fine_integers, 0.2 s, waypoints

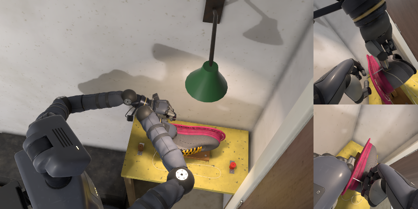R 512 117 203, 2 16 -99, 71 -70 -10, 0, tips 18 39 106, 20 51 107, 6 44 69, -10 41 61, -21 40 56. L 563 170 204, 38 -40 -84, -64 54 -55, 5, tips 18 -33 107, 18 -62 108, 6 -43 74, -10 -40 66, -22 -39 59. Base. Camera 119 -448 1487, 28 47 -83, 87 -50 1
51154,11676,20300,-27688,-11429,-1149,0,1753,3861,10589,1971,5058,10735,630,4351,6865,-950,4077,6110,-2149,4015,5552,56325,17007,20413,-11802,25824,-8030,479,1752,-3273,10676,1831,-6162,10790,628,-4341,7413,-987,-4049,6613,-2152,-3872,5938,0,0,0

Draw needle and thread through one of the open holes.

52126,12931,20382,-27675,-11435,-1185,55,1850,4147,10488,2023,4726,10519,629,4354,6879,-954,4080,6110,-2123,4015,5563,56308,17048,20417,-11802,25825,-8036,475,1755,-3279,10676,1827,-6176,10797,695,-4346,7433,-991,-4065,6615,-2129,-3866,5931,0,0,-3
